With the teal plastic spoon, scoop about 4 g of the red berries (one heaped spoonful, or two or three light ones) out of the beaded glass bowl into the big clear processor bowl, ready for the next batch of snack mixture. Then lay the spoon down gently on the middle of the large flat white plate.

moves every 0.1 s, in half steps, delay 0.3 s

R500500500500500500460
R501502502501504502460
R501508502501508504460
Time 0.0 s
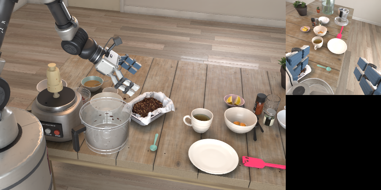C534 R497659506581559501496507400120e420551472

R502518506500516508460
R503528510502526514460
R507536517505538517460
R509542518506546521460
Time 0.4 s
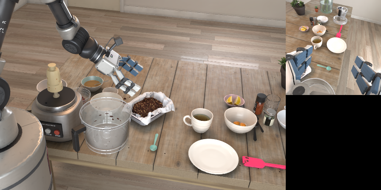C534 R497660506580560498492508401106e420551473

R512548520508550523460
R516548518510552520460
R518548520512552520463
R520548519514552519500
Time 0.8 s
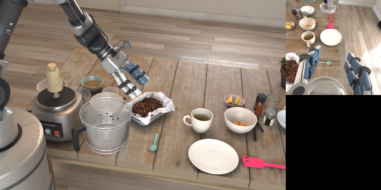C534 R499668509568571479463508407068e425557481

R521548517515554517500
R523546516514554513500
R525544516513554511500
R527542515513554511500
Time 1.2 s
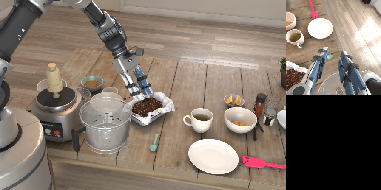C534 R503678513546581463430507429032e434568489

R529540515513554509500
R531540514512556507500
R530540512512556507500
R532540510514554506500
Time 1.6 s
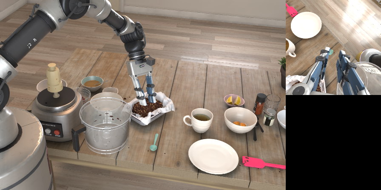C534 R508687516522588458407505463027e445583494

R529540506512548505500
R524542506509540504500
R516538504506528500500
R509530502504514499500
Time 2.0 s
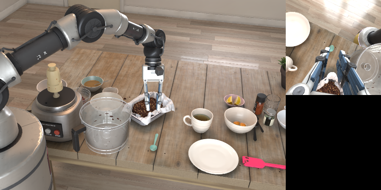C534 R515696519501592461400502502027e456602494

R504516501502506499500
hold
hold
R498500501
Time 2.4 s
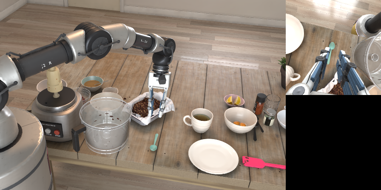C534 R517703519493594465402500520027e461615493

hold
hold
R502504499
R500516500e500516500
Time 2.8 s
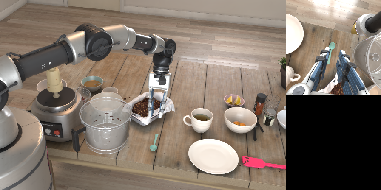C534 R517703519493594466402500520027e462617493

R500532500e501532498
R500546500e499544498
R500554500e500550500
R500552500e500548500
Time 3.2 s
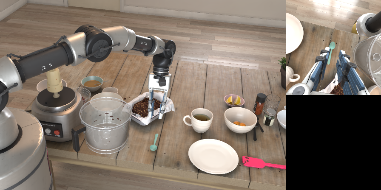C534 R517706519493594466402500520027e462618493

R500538500e500538500
R500536500e500536500
R499540498e500540500
R500544500e500542500
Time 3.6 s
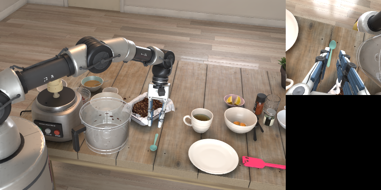C534 R518716519493594466402500520027e462628493

R501540502e500540500
R500534500e500534500
R500530500e500532500
R500528500e499532498
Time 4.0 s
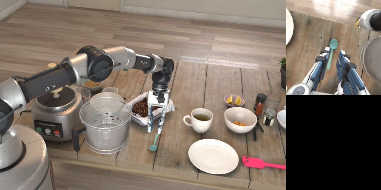C534 R517725519493594466402500520027e462636493

R500522500e499524498
hold
hold
hold
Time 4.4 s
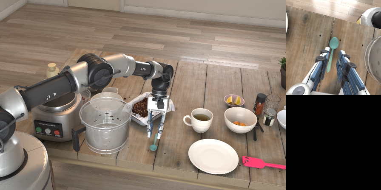C534 R517731519493594466402500520027e462643493

hold
hold
R500502500
R502506501
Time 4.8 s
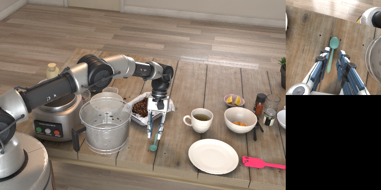C534 R518732519493594466402500520027e462644493

R503508503
R505510503500498500500
R505510503
R502510501
R501508502
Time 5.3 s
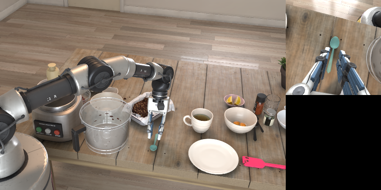C534 R518733519493594466402500520027e462646493

R500510500
R500510500
R500510500
R500508500
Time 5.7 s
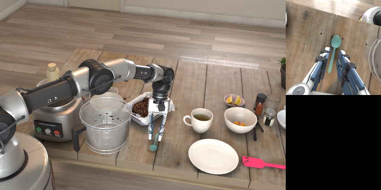C534 R519734520493594466402500519027e462649493

R500508500
R502508501
R500508500
R500500500
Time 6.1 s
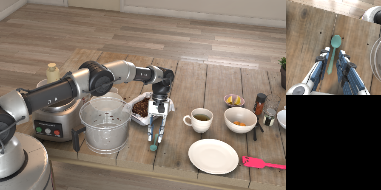C534 R518736520493594465402500520027e462651493

hold
hold
hold
hold
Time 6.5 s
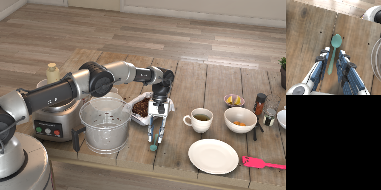C534 R519737520493594466402500519027e462651493

hold
R500502500500500500473
hold
hold
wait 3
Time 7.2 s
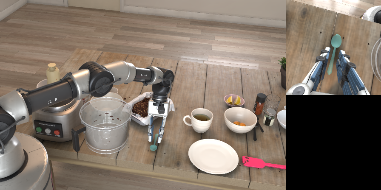C534 R518737520493594466402500519023e462651493

hold
hold
R500490500
R500478500
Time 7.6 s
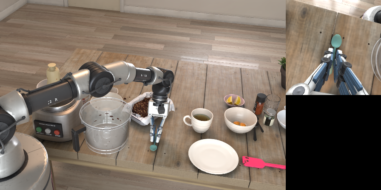C534 R519737520493594466402500520010e462652493

R497456503502502499500
R493436504501502498500
R488412508503504495500
R480396512505508495500
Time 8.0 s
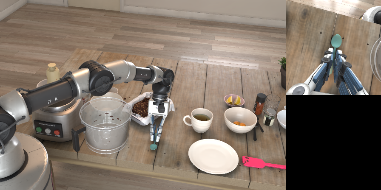C534 R519735520493594466402500519009e462650493

R472388518506514492500
R463388525508518491500
R455394533508522491500
R445398541507528490500
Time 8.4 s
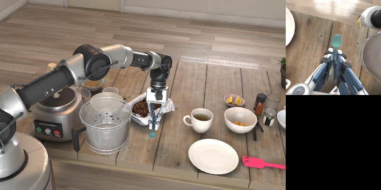C534 R516718522495595468403503523009e459632492

R433418550507534490500
R422434562508540491500
R418460569507546494500
R415480574507548496500
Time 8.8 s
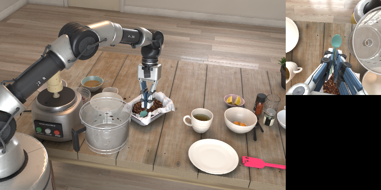C534 R507696528498597474408508538009e450613491

R413500575505548496500
R412510577505548496500
R414520578503544497500
R413526581503542497500
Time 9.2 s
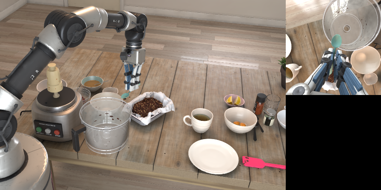C534 R490686542497598480425511565009e440606494

R412530579503542497500
R414532578503540495500
R417536580502538493500
R417542580502536493500
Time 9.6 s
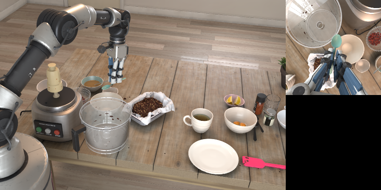C534 R472689559494599484450511586009e433608501

R421544574502532491500
R429544566501528489500
R444544551502520485500
R458542537502512485500
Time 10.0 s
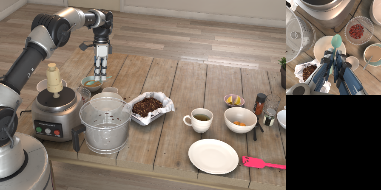C534 R454697575494599487477512597009e425616510

R477532521502506487500
R490522509502502491500
R499510502501500496500
hold
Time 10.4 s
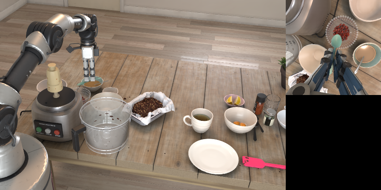C534 R441706587502599488493513599009e417625518

R500500500
hold
R499500498499500498500
R500498500500500494500
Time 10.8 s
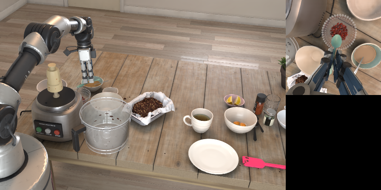C534 R440709588506599488494512599009e415626518

R500498500501498487500
R499498502501496473500
R499502502501496460500
R494506502503496451500
R494510500504496449500
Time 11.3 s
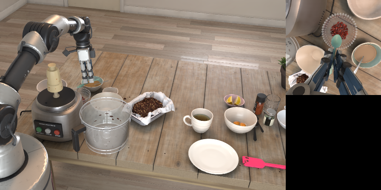C534 R440709588511599488494512599009e413625518

R490520501504494447500
R487528504502494449500
R484538502503494458500
R485542500501496466500
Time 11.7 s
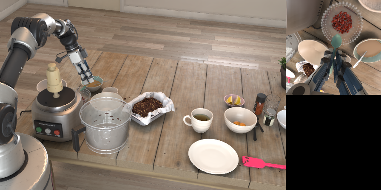C534 R439710588541591490496512599009e403621519

R487540499502498477500
R490536501501498487500
R494526500499498498500
R496518499500500508500
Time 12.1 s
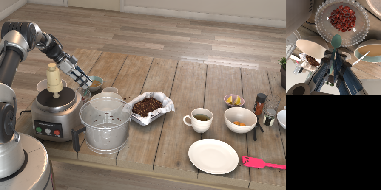C534 R437717588567574494496512599009e393628522

R498512499500504521500
R499510498499504532500
R500508500499504534500
R496506499500504529500
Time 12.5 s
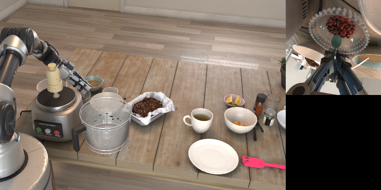C534 R435723588570571494495512599009e391632523

R490506501500502521500
R487506499498502515500
R487506498498502513500
R487506498500502515500
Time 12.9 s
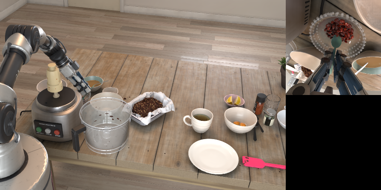C534 R434725588553585492496512599009e397629522

R487504499501502516500
R487504499499502519500
R491506498498502523500
R493504498499502525500
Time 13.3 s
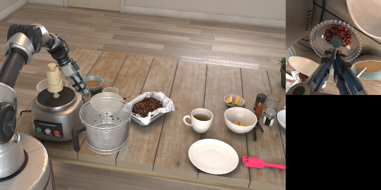C534 R432726588543590491496512599009e399629522

R498502499499504527500
R498498499499504527500
R498498499499504525500
R498494499498502523500
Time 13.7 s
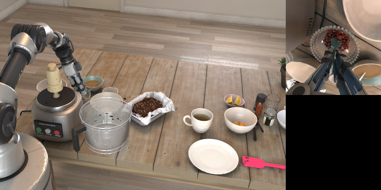C534 R430727588529595490495512599009e403628522

R498494499498502523500
R501494498499504525500
R508494498498504523500
R514490498498502523500
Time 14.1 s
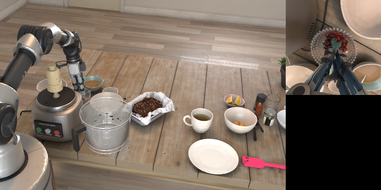C534 R429726587511599488495512599009e408629521

R518486499499502525500
R522482498499504527500
R522480498501504527500
R520474498503502524500
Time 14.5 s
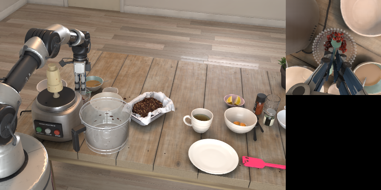C534 R430725587493599487495512599009e415633521

R520468498508502523500
R520466496514502521500
R514472498515502515500
R508480498511500509500
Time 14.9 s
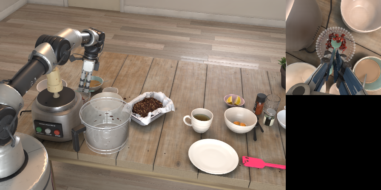C534 R435720587474596489495511599009e423639519

R504490499
hold
R500500500
hold
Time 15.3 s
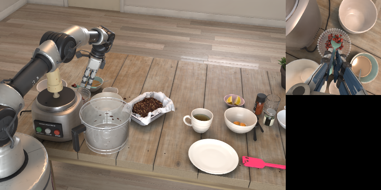C534 R438714586463593498496501600009e428633516

hold
hold
hold
hold
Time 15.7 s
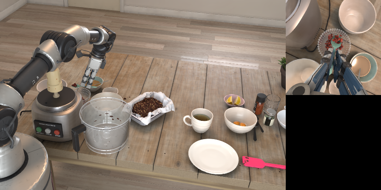C534 R438714586463593498495500600009e429632515

hold
R503494497500504500500
R508486491501508502500
R517474481501516502500
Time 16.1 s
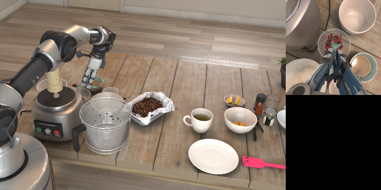C534 R438714586463593498495500600009e429632515

R525464470501524502500
R532452458499532502500
R535444446499540504500
R538442435499548504500
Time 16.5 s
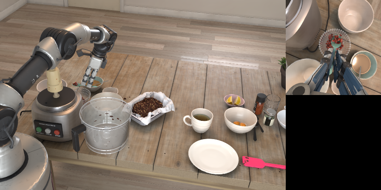C534 R440711584462593500502500600009e430627513

R537444425501552502500
R531450420500550500500
R526458418498550501500
R523466414498552501500
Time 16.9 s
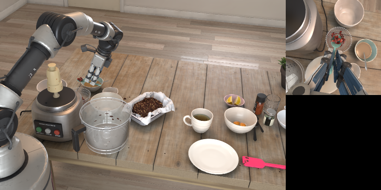C534 R447700574462592512530500595009e432608502

R520474411498552501500
R516482410498552501500
R514488409498550501500
R511496406498550499500
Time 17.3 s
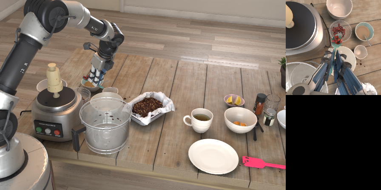C534 R453691556469591526563500577009e430590485

R508502404497550497500
R507510407496550499500
R504514413496546499500
R503516429496538499500
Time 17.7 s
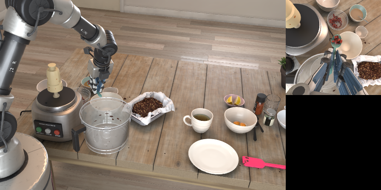C534 R456688537480591535587500549009e424578469

R501514444496530499500
R501512460496520499500
R502508477498512501500
R501506489
